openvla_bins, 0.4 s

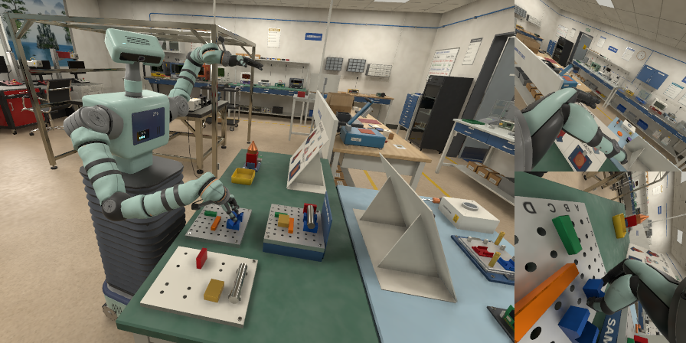R -78 164 897, 40 86 30, 16 -39 91, 9, tips 12 24 104, 13 54 105, 6 38 53. L -17 -458 1060, 68 57 -46, -68 26 -69, 81, tips 13 10 103, 18 -89 104, 3 -89 105. Base. Camera 548, 7 -91 -41

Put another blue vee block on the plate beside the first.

128 127 128 129 126 133 36 127 118 130 127 137 130 128 128 128 128 128 128 128 128 128 255 128 128 128 128 128 128 128 128 128 128 128 128
